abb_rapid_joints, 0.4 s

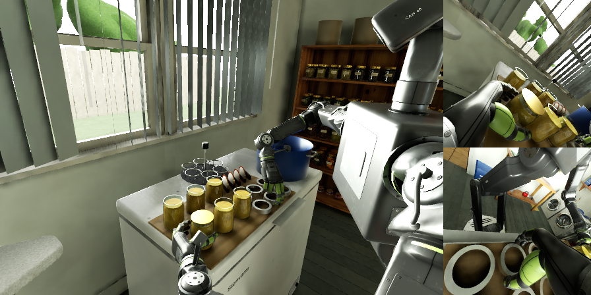R joints 47 84 -74 118 113 -66 -95, 255 -300 30, 0 0 -100, -43 90 0, 76, tips 15 2 125, 24 93 125, 6 94 125, -10 40 66, -21 39 59. L joints 29 38 -52 89 131 -29 -7, 465 19 66, -25 -95 -21, -97 25 0, 79, tips 15 -1 125, 21 -95 126, 4 -95 125, -12 -95 122, -27 -93 108. Torso joints 461. Base. Camera 309 562 527, 18 -92 -34, -98 -20 4
T_ROB_R: MoveAbsJ [47.2,83.9,-74.1,117.7,113.2,-66.4,-95.2], vmax, fine, tool0;
T_ROB_R: g_MoveTo 75.9;
T_ROB_R: Set_thumb [15.1,2.3,124.6];
T_ROB_R: Set_index [23.5,92.8,125.4];
T_ROB_R: Set_middle [6.3,93.5,125.4];
T_ROB_R: Set_ring [-10.0,40.3,66.0];
T_ROB_R: Set_little [-21.3,39.1,59.4];
T_ROB_L: MoveAbsJ [29.0,37.7,-52.2,88.8,131.2,-28.6,-7.2], vmax, fine, tool0;
T_ROB_L: g_MoveTo 79.0;
T_ROB_L: Set_thumb [15.4,-1.2,124.9];
T_ROB_L: Set_index [21.0,-95.0,125.7];
T_ROB_L: Set_middle [4.1,-95.4,125.2];
T_ROB_L: Set_ring [-12.4,-95.1,121.5];
T_ROB_L: Set_little [-27.3,-93.2,107.7];
Set_torso [461.3];
Set_base [0.0,0.0,0.0];

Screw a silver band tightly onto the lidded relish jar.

T_ROB_R: MoveAbsJ [46.7,83.5,-74.5,117.2,112.8,-65.9,-95.6], vmax, fine, tool0;
T_ROB_R: g_MoveTo 63.6;
T_ROB_R: Set_thumb [15.0,4.7,124.7];
T_ROB_R: Set_index [23.6,88.5,125.4];
T_ROB_R: Set_middle [6.3,83.4,125.4];
T_ROB_R: Set_ring [-10.1,40.5,65.3];
T_ROB_R: Set_little [-20.7,38.6,59.9];
T_ROB_L: MoveAbsJ [28.9,37.0,-53.0,89.2,130.3,-27.3,-6.6], vmax, fine, tool0;
T_ROB_L: g_MoveTo 64.1;
T_ROB_L: Set_thumb [15.4,-0.2,124.3];
T_ROB_L: Set_index [20.9,-82.4,125.0];
T_ROB_L: Set_middle [4.1,-77.9,125.2];
T_ROB_L: Set_ring [-12.3,-78.8,121.6];
T_ROB_L: Set_little [-27.6,-78.2,109.2];
Set_base [0.0,-0.1,0.0];
